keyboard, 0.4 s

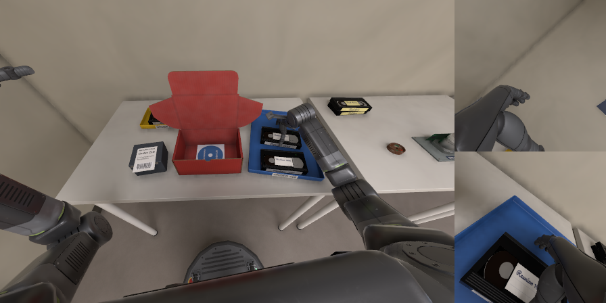R 258 527 539, 0 100 0, 14 0 99, 96, tips 15 -27 114, 21 120 115, 4 121 116, -13 122 112, -28 117 92. L -444 127 321, 30 1 95, 95 5 -31, 96, tips 15 12 123, 21 -106 124, 4 -106 125, -13 -107 122, -28 -104 102. Base. Head -9 49. Camera 550, 0 78 63, 100 0 0

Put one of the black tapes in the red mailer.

R> a2 s21 L> s1
